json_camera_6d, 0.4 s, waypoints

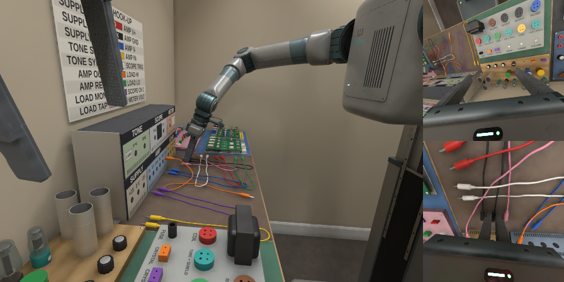R -105 78 983, -33 89 32, -21 27 -94, 11. L -137 -19 241, -3 81 58, -17 57 -81, 128. Base. Camera 367, 3 -96 -28
{"right": {"position": [-0.105, 0.078, 0.983], "rotation": [0.920, 0.381, -0.093, -0.206, 0.267, -0.941], "gripper": 0.011}, "left": {"position": [-0.137, -0.019, 0.241], "rotation": [0.985, 0.122, -0.119, -0.168, 0.568, -0.806], "gripper": 0.128}, "base": [0.000, 0.000, 0.000]}

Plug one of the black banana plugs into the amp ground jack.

{"right": {"position": [-0.101, 0.069, 0.979], "rotation": [0.920, 0.381, -0.093, -0.206, 0.267, -0.941], "gripper": 0.000}, "left": {"position": [-0.137, -0.019, 0.241], "rotation": [0.985, 0.122, -0.120, -0.168, 0.568, -0.806], "gripper": 0.128}, "base": [0.000, 0.000, 0.000]}
